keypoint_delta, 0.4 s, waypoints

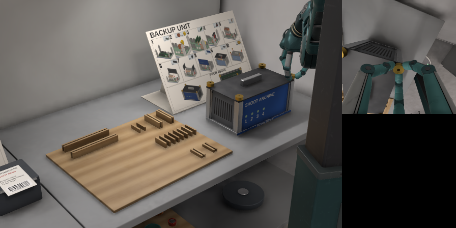R 406 673 1573, 0 100 -1, 45 -1 -90, 20, tips 0 -19 151, 15 9 151, -15 9 151. Base. Camera 816, 0 46 89, 100 1 0

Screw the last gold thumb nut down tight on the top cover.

R499499499494500505508501500t500498500i502501500m497501500 B500500500
